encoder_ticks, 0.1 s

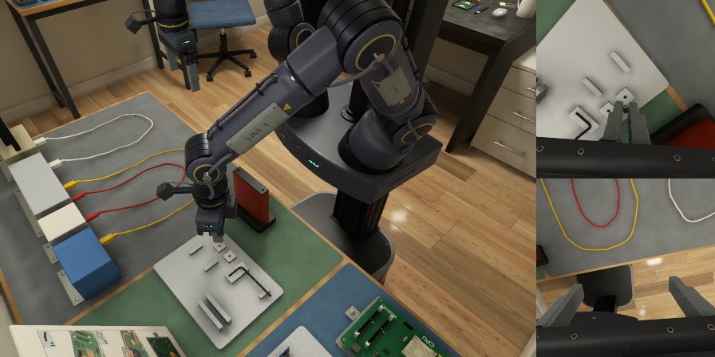R joints -3 9 10 103 -22 74 21, 394 -207 237, 0 0 -100, 0 -100 0, 110. L joints -14 44 -6 92 -21 50 -14, 510 135 56, 1 0 -100, -62 -79 -1, 7. Torso joints 501. Base. Camera 671 565 699, -39 -57 -72, -82 57 -1
2011,2148,2165,3224,1799,2891,2283,110,1888,2548,1982,3090,1808,2613,1888,7,501,0,0,2048

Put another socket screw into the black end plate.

2011,2148,2165,3224,1799,2891,2283,110,1841,2516,1934,3108,1853,2630,2063,0,501,0,0,2048
